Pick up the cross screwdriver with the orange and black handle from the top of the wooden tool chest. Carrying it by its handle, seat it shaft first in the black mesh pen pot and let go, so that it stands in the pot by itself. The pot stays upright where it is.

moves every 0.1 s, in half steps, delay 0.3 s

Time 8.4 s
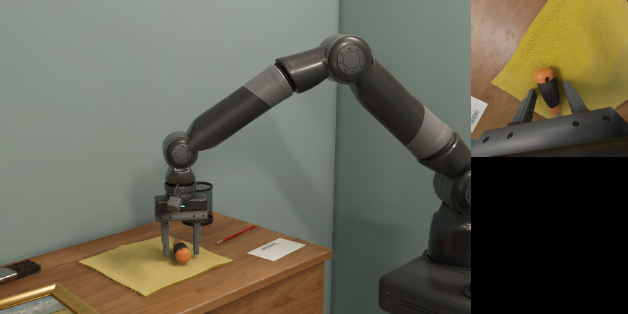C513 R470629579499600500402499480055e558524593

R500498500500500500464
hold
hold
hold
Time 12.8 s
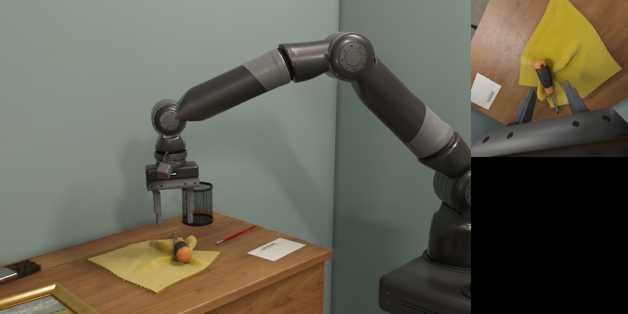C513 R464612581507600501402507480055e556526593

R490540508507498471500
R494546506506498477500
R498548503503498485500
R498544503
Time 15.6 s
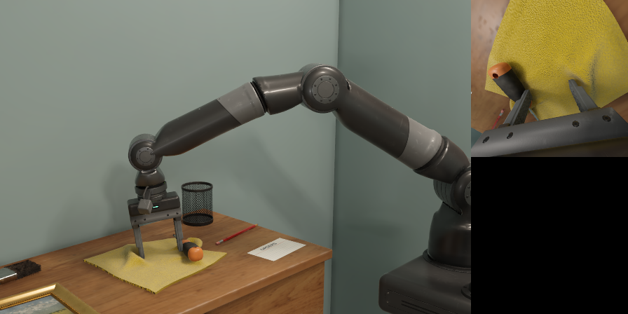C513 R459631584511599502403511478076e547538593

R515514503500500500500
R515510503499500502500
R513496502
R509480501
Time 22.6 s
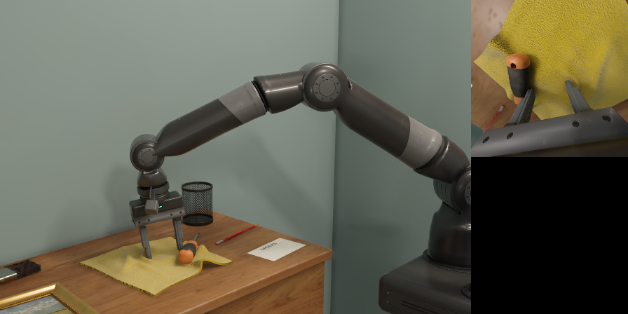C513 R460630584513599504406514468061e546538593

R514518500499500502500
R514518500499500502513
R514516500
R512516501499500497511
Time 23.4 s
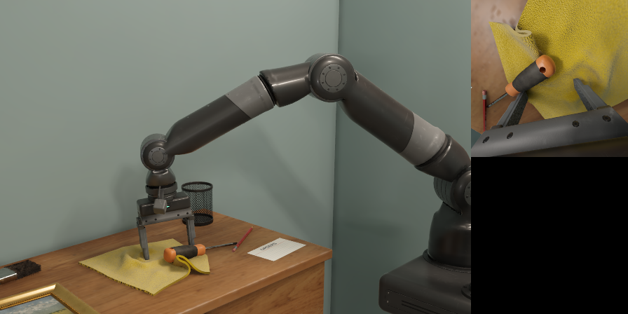C513 R463631584507600503405508469096e550533594

R516516501501500496500
R517514504
hold
hold
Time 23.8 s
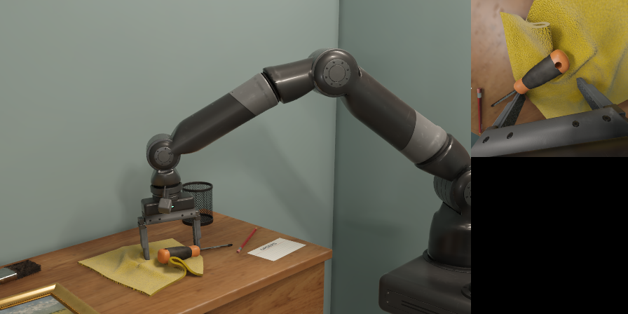C513 R465631585505600502405505468105e552530594

hold
hold
hold
R508492503
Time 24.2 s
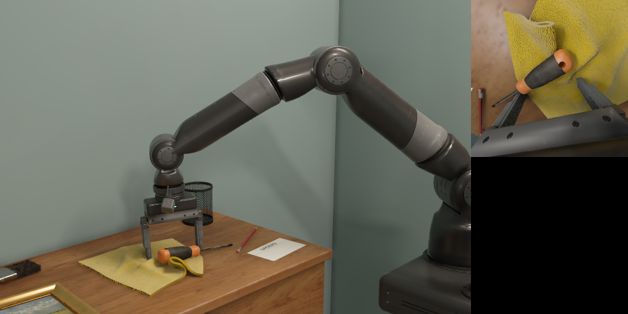C513 R465631585505600502405505468105e553530595

R506472502
R503450499501508496500
R499440497501516498500
R499448497502526501500
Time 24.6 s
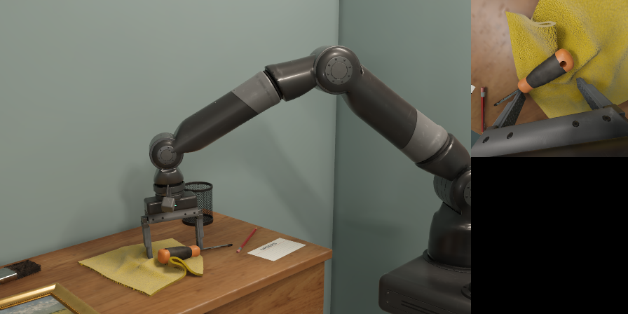C513 R466629585507600502405507468104e553529595

R501466496502534501460
R501478496501538503460
R501484496501540503460
R501486496501540503500
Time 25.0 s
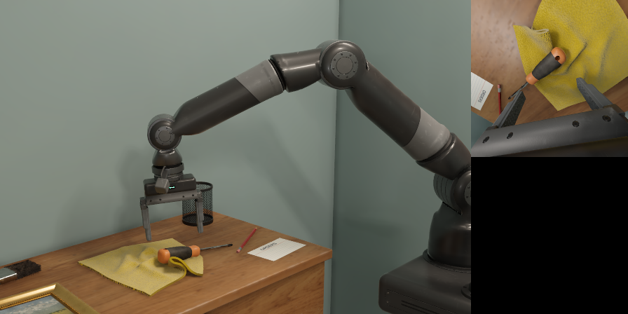C513 R466619584507600502401507486104e556526593

R501488496501538503500
R502488494501538503460
R502490494501538503467
R502492494501538503500
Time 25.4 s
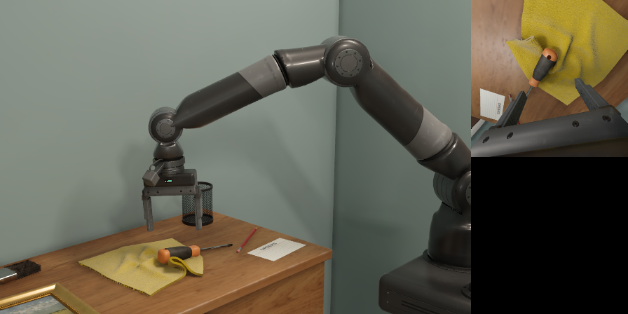C513 R466616583505600500401505515088e558524591

R503492492501538503500
R501492491502538501500
R501492491501538503500
R501492488501538503500
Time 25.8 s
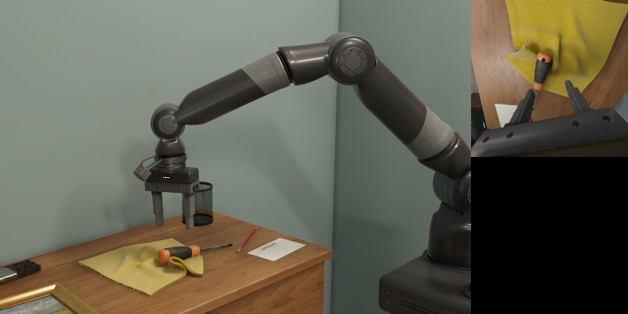C513 R466614582503600500409503542055e560523589

R502492489501536503500
R503494485501532503500
R503494485501530503500
R503498481500522500500
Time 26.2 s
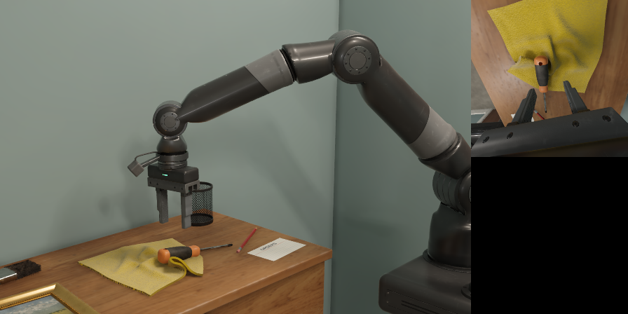C513 R467612580501600500424501565055e561522586

R503500481500514500500
R503500488
R502498494500502500500
hold
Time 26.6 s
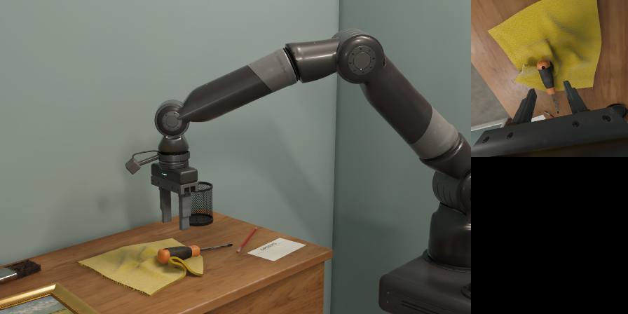C513 R467612576500600500437500577055e563521583

hold
R503516502
R506534502500498500500
R508550503
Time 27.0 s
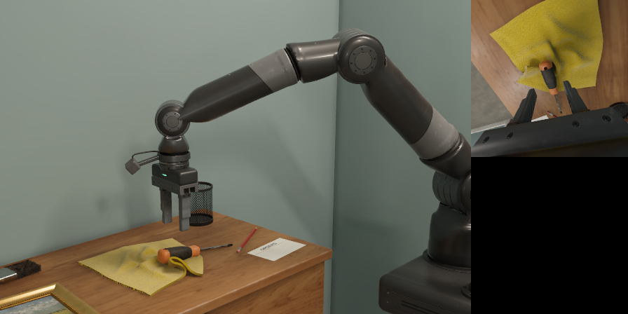C513 R467611575500600500437500578055e563521583

R506556502
R503552502
R502542501
R500532500
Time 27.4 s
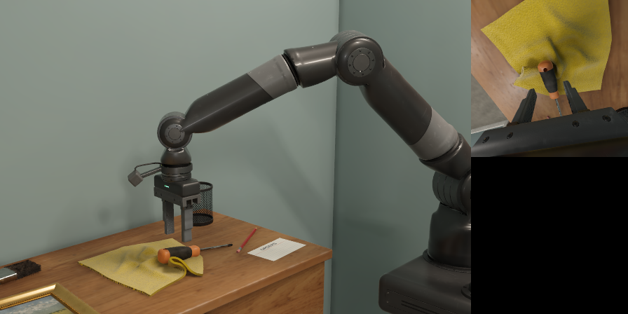C513 R469621576500600500437500577055e561523582

R500522500
R500510500
hold
hold
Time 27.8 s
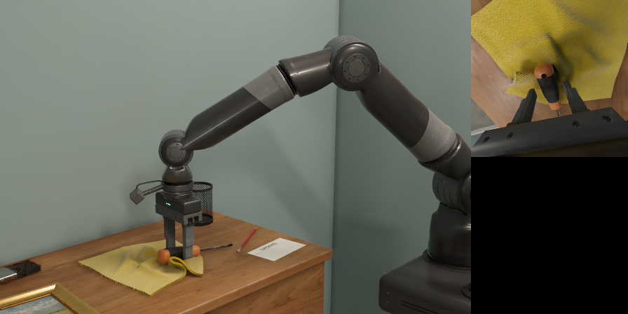C513 R469628576500600500437500577055e559525582

R500498500500500500460
R500498500500500500460
R500500500500500500460
hold
R500500500500500500460
R500498500500500500462
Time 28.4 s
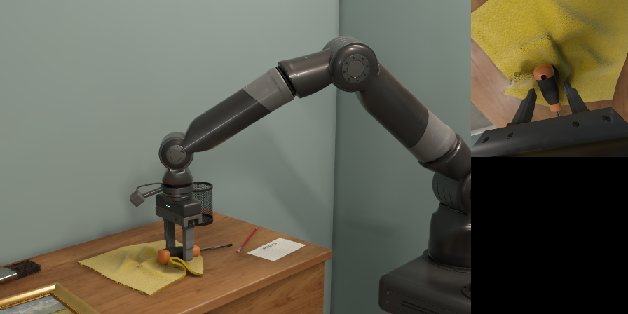C513 R469629576500600500437500577047e559525582

hold
R500500500
hold
hold
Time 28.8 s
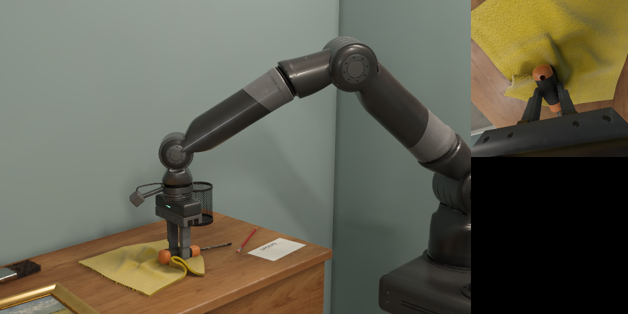C513 R469629576500600500437500577031e559525582

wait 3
R500480500
R500460500
R500440500
R501434498
R503442499
R502458501
R499478502
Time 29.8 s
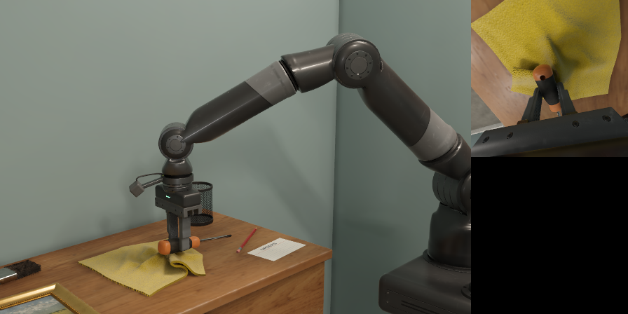C513 R469620576500600500437500577031e562522582

hold
hold
hold
hold
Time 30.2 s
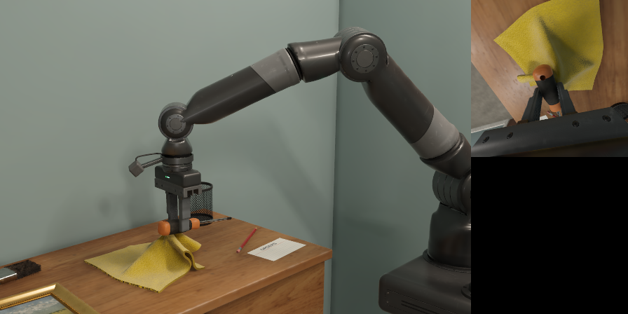C513 R469612576500600500437500577031e564520583

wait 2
R500498500500498500500
R502498501500492500500
R503498502500486500500
R504500505500478500500
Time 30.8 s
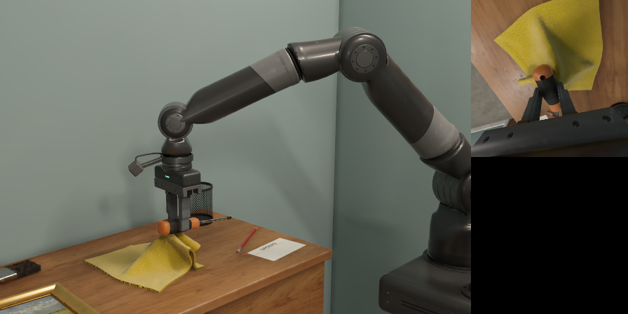C513 R469613576500600500436500577031e564520583

R504500508502472501500
R504500508500466500500
R506500506500462500500
R504504508501462498500
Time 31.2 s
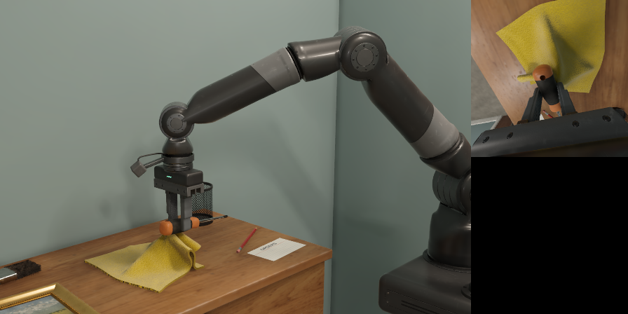C513 R469613577500600500425500566031e564520584

R506504506501462498500
R504506508500462500500
R504506508500462500500
R504508505500462500500
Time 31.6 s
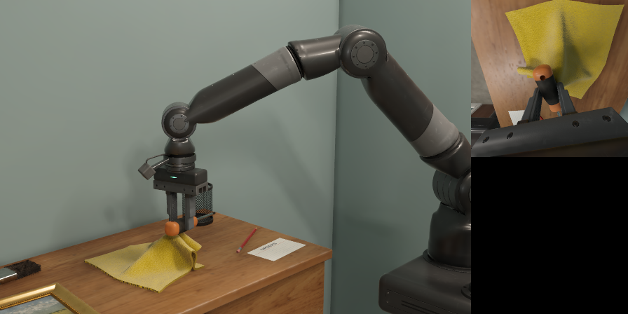C513 R470613578501600500410500543031e564519587

R504510505500464500500
R502510504500462500500
R503512507500462500500
R504516505500462500500
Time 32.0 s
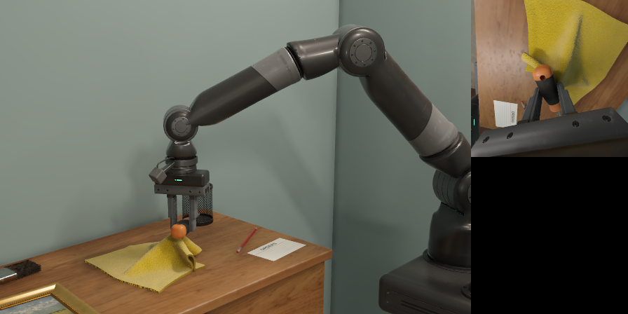C513 R471615579500600500401500516031e564519590

R503516502500462500500
R501518503500464500500
R502520504500468500500
R503528502502478501500
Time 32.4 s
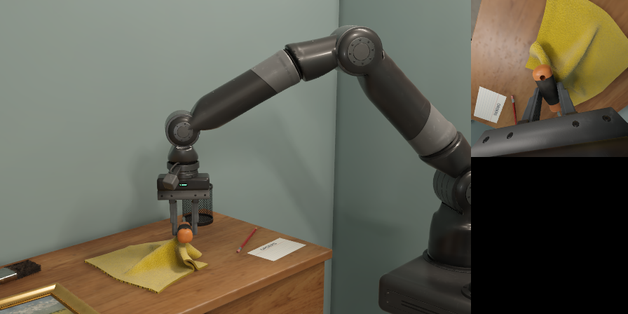C513 R472619580500600500401500488031e563519592

R502534504502488501500
R502534501500494500500
R500526500500498500519
R500516500
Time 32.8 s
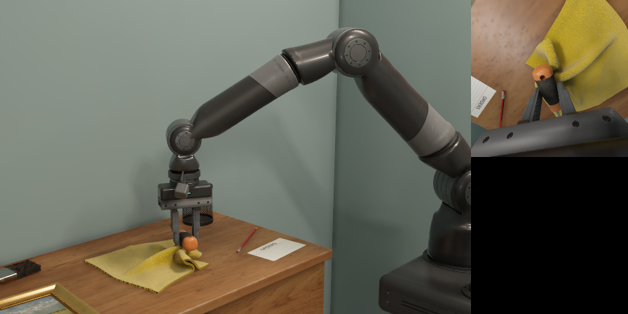C513 R472625581500600501404500471031e561521593

hold
hold
hold
hold
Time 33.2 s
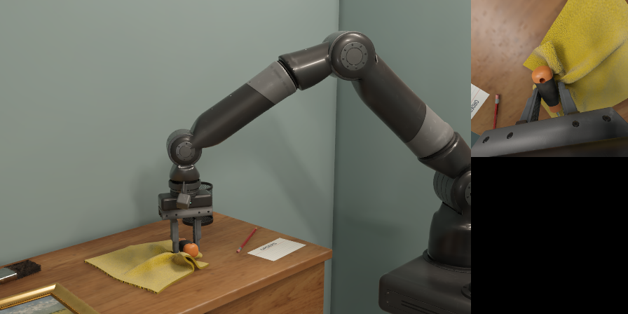C513 R472628581500600500405500470044e560522593

R500496500
R500480500
R498462499
R492444497501500496500
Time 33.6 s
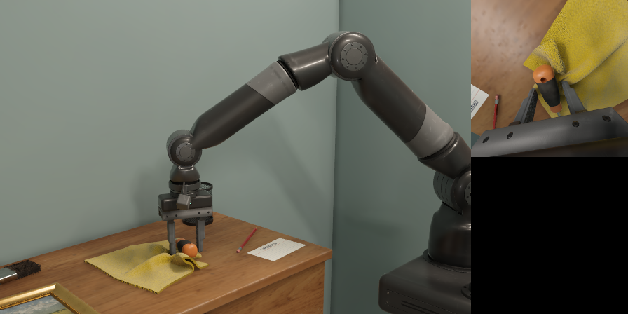C513 R472628581500600501405500470050e560522593

R486438496503498488465
R481454492505496482500
R477480492507496478500
R475498490507498483500
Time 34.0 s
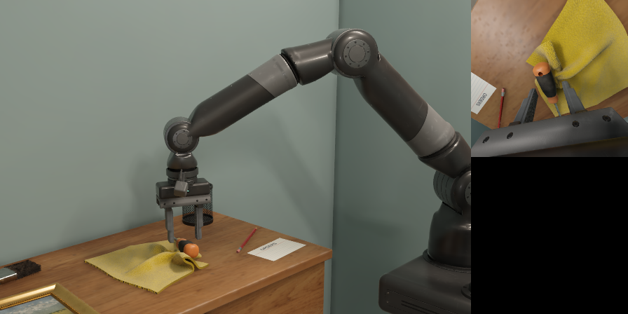C513 R471618581504600501405504470050e561521593

R477504492504498491500
R486504496501500496500
R494502498501500498500
hold
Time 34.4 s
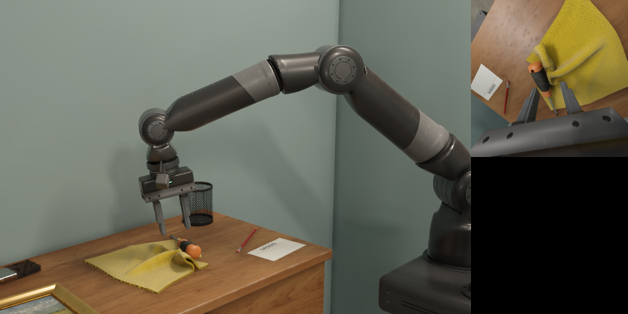C513 R466616579516599506407517468035e552531590

hold
hold
hold
R497506498502500494500
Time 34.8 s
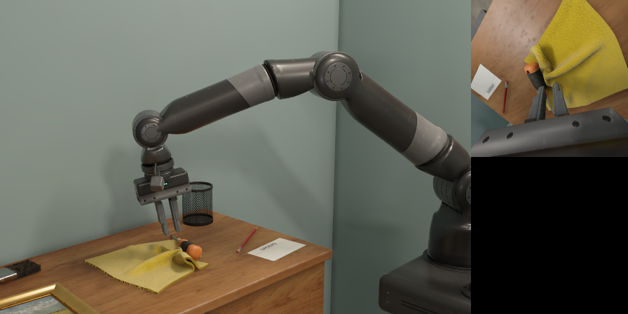C513 R465616578516598506407518468015e551532590

R494514494504498486500
R497522493507496478500
R502522497510496475500
R503526499511498473500
R503528499510498475500
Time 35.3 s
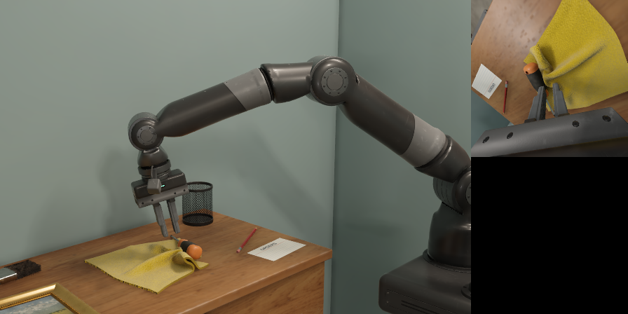C513 R464618578523597508409524468015e546539588

R502536501508498481500
R500538500505498489500
R500536500
R500530500
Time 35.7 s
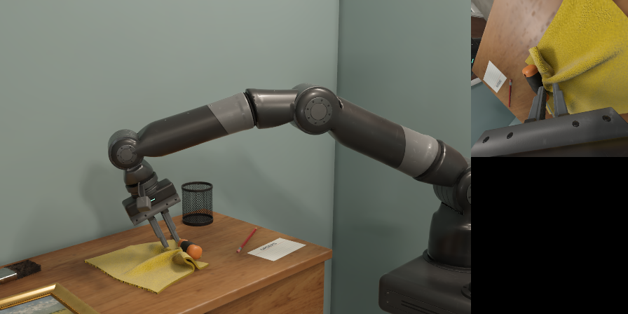C513 R465623577540590515415543468015e538555585

R500524500500500500497
R500524500499500502507
R500524500497500505500
R500522500495500511518
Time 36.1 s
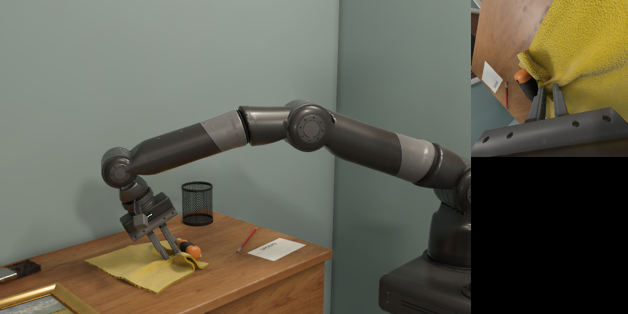C513 R464629577542589517417546468014e537559584

R500522500496500514500
R497520498496500514527
R493522496494500516500
R493524496494500516519
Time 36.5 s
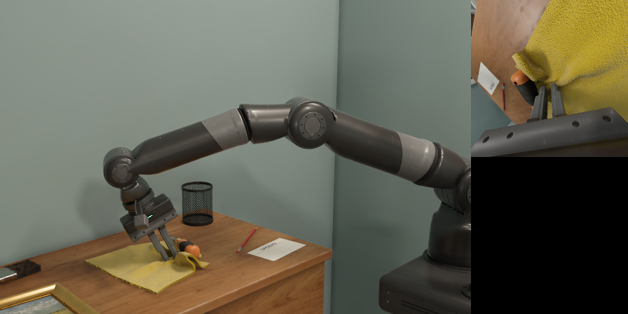C513 R464630577538592515415540467013e539553585

R493524496496500514500
R492526494495500511518
R491524496495500511500
R492524497496500509518
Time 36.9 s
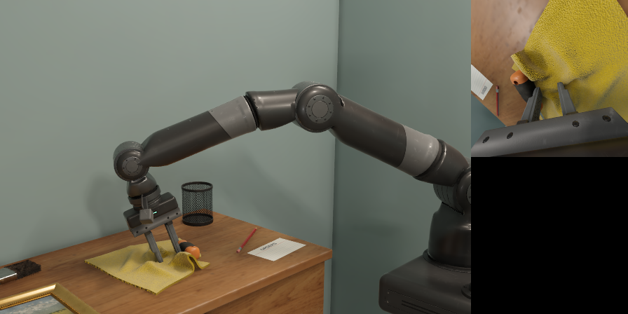C513 R463630577528595511411530466036e542546587

R492524494497500508500
R493524496498500506500
R493524496
R495522497499502502500
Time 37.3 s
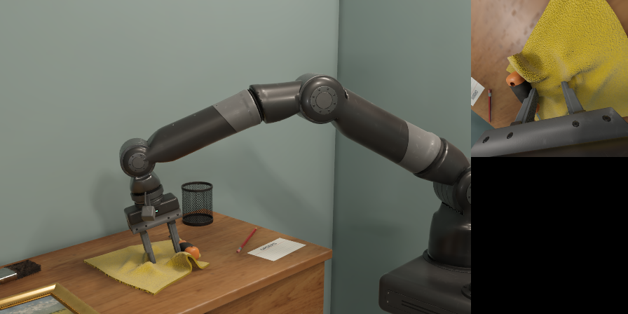C513 R461630576520598508409522464051e544543588

R497522498
hold
R498522499
hold
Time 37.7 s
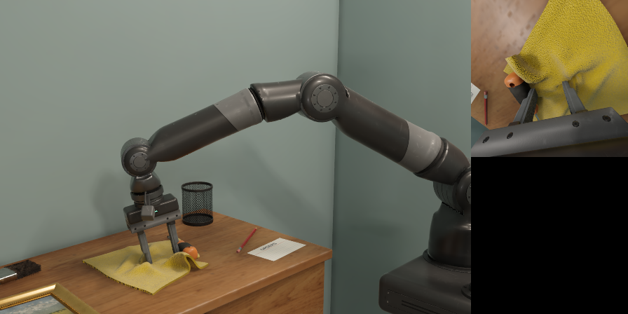C513 R460630575518598507408519465051e544543588

hold
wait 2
R498522499502500501500
hold
hold
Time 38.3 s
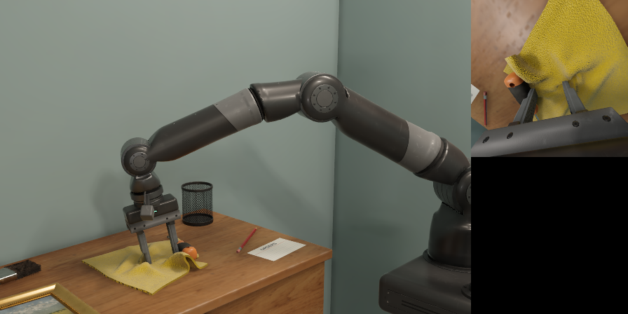C513 R460630575518598507408519465052e544543588

R500522500500500500500
hold
hold
hold
hold
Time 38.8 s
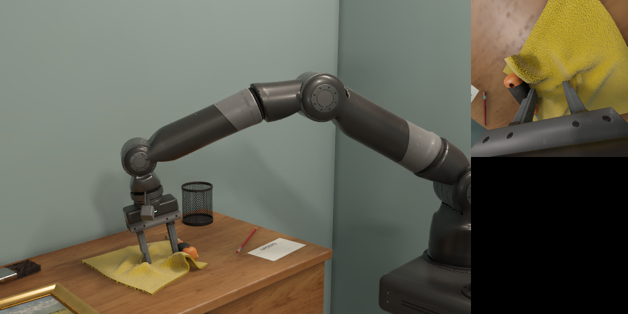C513 R460630575517598507408518464052e544543588

hold
hold
hold
hold
hold
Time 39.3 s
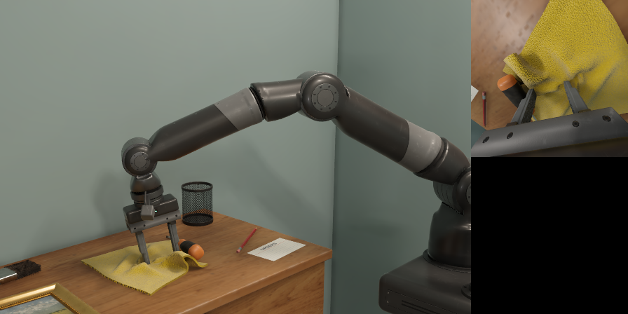C513 R459630575516598506408518464057e544542588

hold
hold
hold
hold
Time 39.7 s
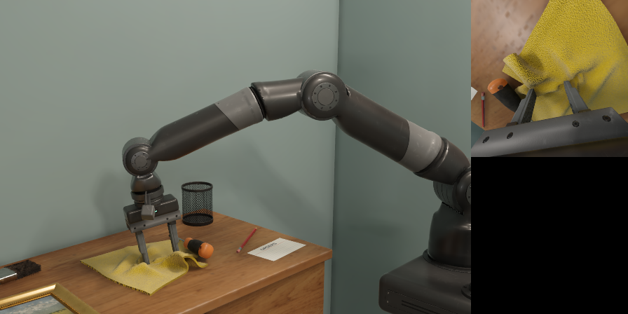C513 R459630575516599506408517464057e544542588

hold
hold
hold
hold
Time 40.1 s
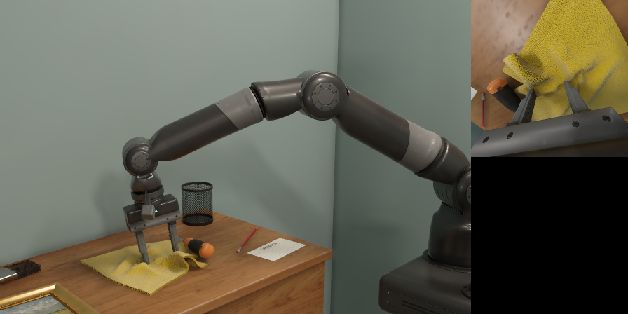C513 R459630575516599506408517464057e544542588

hold
hold
hold
R504502501
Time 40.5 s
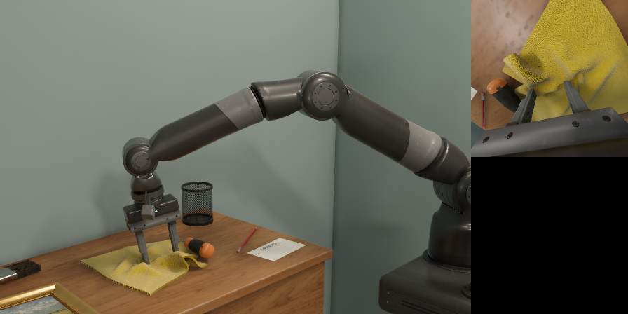C513 R459630575516599506408517464057e544542588

R506480502
R512452503499496502500
R522428507497490508496
R539422517494484516500
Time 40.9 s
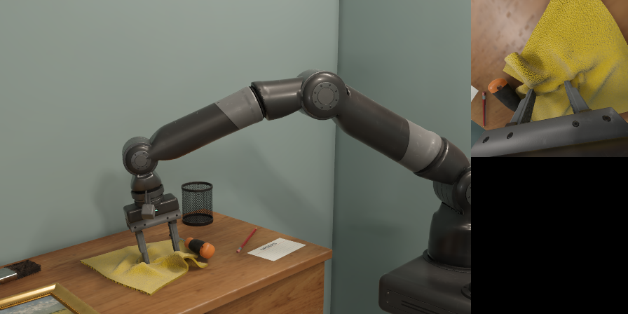C513 R460628575517598506408518464059e545541588

R558434522489480519500
R566454527490482518500
R567476526494486513500
R554490520
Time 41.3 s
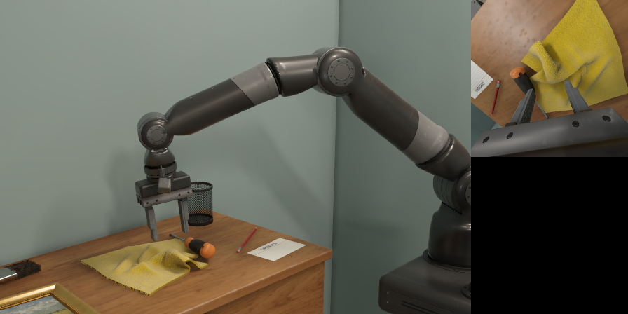C513 R468614578506600503411507454059e558524593

R539494517499498502500
R520498509
hold
R500500500
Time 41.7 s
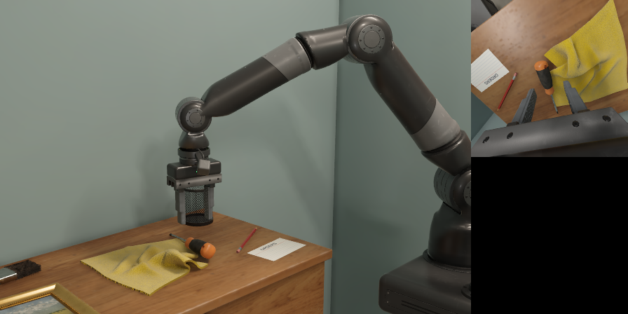C513 R479611583500600500414500448055e571512597

hold
hold
hold
hold
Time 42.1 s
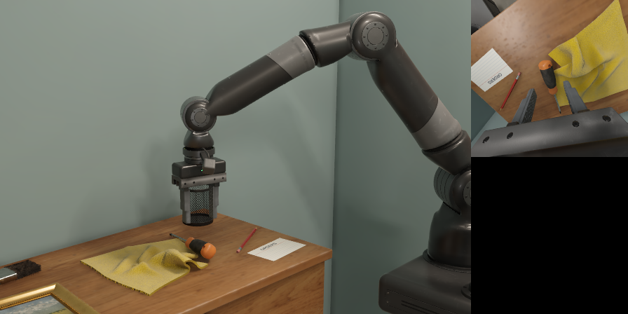C513 R480611583500600500414500448055e571512597

hold
hold
hold
hold
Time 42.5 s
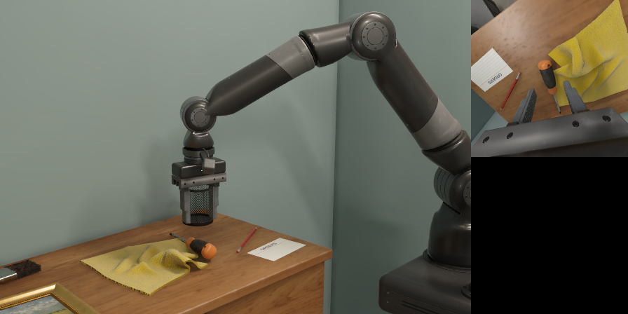C513 R480611583500600500414500448055e571512597

hold
hold
hold
hold
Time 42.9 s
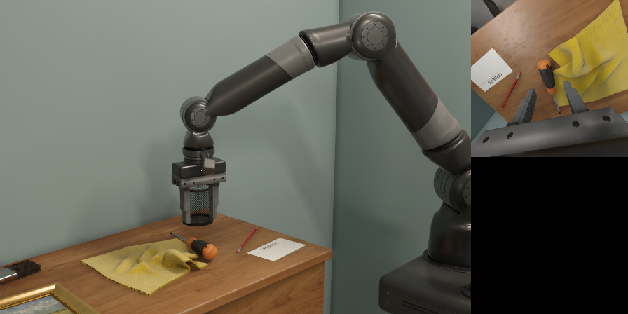C513 R480611583500600500414500448055e571512597

hold
hold
hold
hold
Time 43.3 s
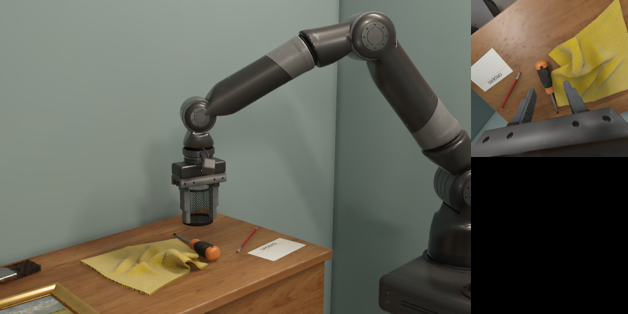C513 R480611583500600500414500448055e571512597

R509514501
R518532502500498500500
R521550502
R516558501
